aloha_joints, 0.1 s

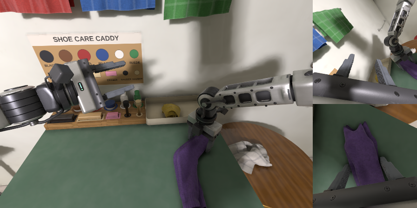R joints 96 38 -125 85 -82 60 101, 492 -234 792, 0 0 -100, -85 -53 0, 75. L joints 80 53 -85 116 -165 0 -165, 488 19 1095, 46 -89 0, -52 -27 -81, 52. Torso joints 376. Base. Head -8 36. Camera 126 -12 1265, 80 -11 -59, -14 -99 0
[1.396, 0.933, -1.481, 2.025, -2.880, -0.004, -2.887, 0.48, 1.672, 0.656, -2.175, 1.476, -1.423, 1.043, 1.765, 0.68, 0.376, 0.000, 0.000, 0.000, -0.141, 0.629]

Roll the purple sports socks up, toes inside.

[1.397, 0.933, -1.482, 2.025, -2.880, -0.004, -2.887, 0.48, 1.671, 0.655, -2.175, 1.475, -1.424, 1.041, 1.765, 0.65, 0.376, 0.000, 0.000, 0.000, -0.142, 0.631]
